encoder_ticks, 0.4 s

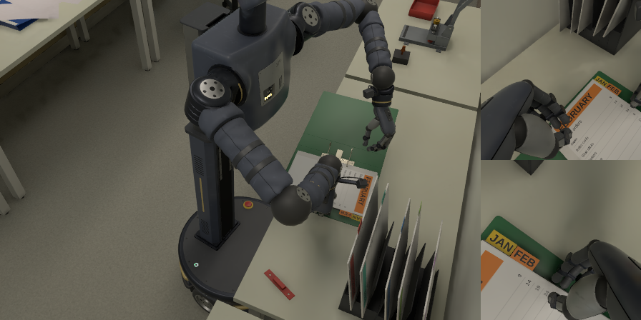R joints 72 18 -117 106 -118 62 -3, 353 22 786, -13 64 -76, 17 -74 -65, 13, tips 15 33 124, 21 61 125, 4 61 126, -13 61 122, -27 65 109. L joints 48 74 -71 130 63 -52 54, 380 202 924, -31 -30 -90, -94 21 26, 5, tips 16 -39 123, 21 -59 124, 4 -60 125, -12 -61 121, -28 -64 109. Torso joints 747. Base. Camera 650 -904 1990, -39 56 -73, 82 58 0
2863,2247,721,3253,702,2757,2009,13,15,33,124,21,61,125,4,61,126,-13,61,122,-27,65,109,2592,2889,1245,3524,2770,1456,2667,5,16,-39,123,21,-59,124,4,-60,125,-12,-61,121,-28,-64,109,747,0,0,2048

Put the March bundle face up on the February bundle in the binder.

2918,2336,733,3363,757,2826,2091,16,15,31,124,20,62,125,4,63,125,-13,64,122,-28,65,109,2745,2676,1263,3522,2775,1234,2853,13,15,-33,124,21,-61,126,4,-61,126,-12,-62,121,-28,-64,109,746,0,0,2048
